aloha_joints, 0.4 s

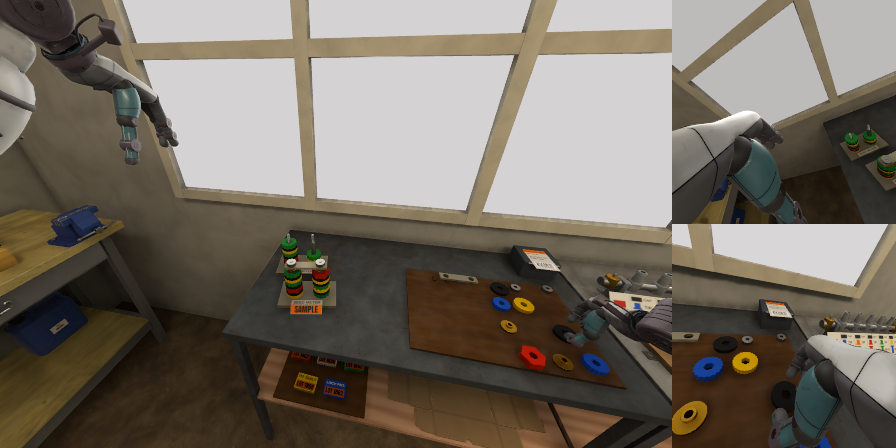R joints 92 83 -100 98 48 -35 83, 670 -602 52, 18 24 -96, 80 -60 0, 34, tips 23 21 139, 23 96 140, 9 55 92. L joints 93 63 -36 102 66 -104 34, 669 461 530, 0 0 -100, -99 -17 0, 119, tips 22 14 152, 30 -130 154, 6 -130 154. Torso joints 523. Base. Camera 173 9 660, 85 9 -52, 10 -99 0
[1.631, 1.105, -0.620, 1.786, 1.156, -1.817, 0.589, 1.00, 0.022, 0.014, 0.152, 0.030, -0.130, 0.154, 0.006, -0.130, 0.154, 1.601, 1.441, -1.749, 1.707, 0.838, -0.616, 1.457, 0.28, 0.023, 0.021, 0.139, 0.023, 0.096, 0.140, 0.009, 0.055, 0.092, 0.523, 0.000, 0.000, 0.000]

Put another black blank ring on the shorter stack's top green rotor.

[1.631, 1.105, -0.620, 1.787, 1.157, -1.817, 0.589, 1.00, 0.022, 0.014, 0.152, 0.030, -0.130, 0.154, 0.006, -0.130, 0.154, 1.574, 1.409, -1.754, 1.639, 0.848, -0.564, 1.438, 0.29, 0.023, 0.020, 0.138, 0.024, 0.096, 0.140, 0.009, 0.055, 0.093, 0.523, 0.000, 0.000, 0.000]
